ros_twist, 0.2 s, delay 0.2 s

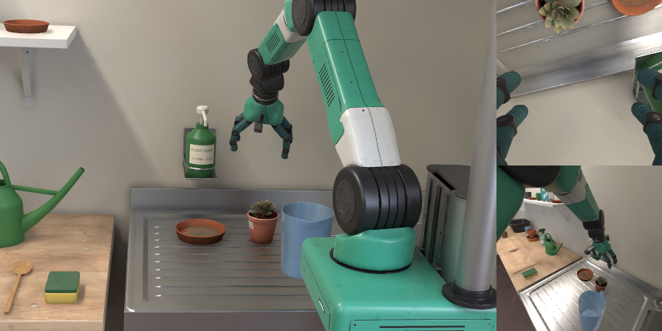R 165 -639 242, -5 -46 -89, 97 -23 7, 106, tips 19 -61 146, 18 61 147, -18 61 147, -18 -61 147. Camera 450 1277 752, -13 -95 -28, -99 12 5

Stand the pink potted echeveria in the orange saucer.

twist: {linear: {x: 0.002, y: 0.044, z: -0.189}, angular: {x: 0.16, y: 0.03, z: -0.49}}
gripper: {position: 0.105}
thumb: {thumb_x: 0.000, thumb_y: 0.000, thumb_z: 0.000}
index: {index_x: 0.000, index_y: 0.000, index_z: 0.000}
middle: {middle_x: 0.000, middle_y: 0.000, middle_z: 0.000}
ring: {ring_x: 0.000, ring_y: 0.000, ring_z: 0.000}
